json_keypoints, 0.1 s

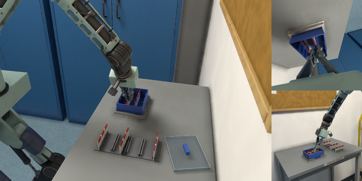R 529 178 55, 3 48 -87, -100 6 0, 1. Base. Camera 677 -672 608, -12 85 -52, 99 15 2
{"arm": {"points": [524.7, 119.7, 159.9, 539.2, 177.2, 55.0, 518.2, 178.5, 55.0]}, "base": [0.0, 0.0, 0.000]}

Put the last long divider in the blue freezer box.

{"arm": {"points": [524.8, 119.9, 159.1, 548.4, 176.7, 54.2, 508.9, 179.2, 54.1]}, "base": [-0.1, 0.2, 0.000]}
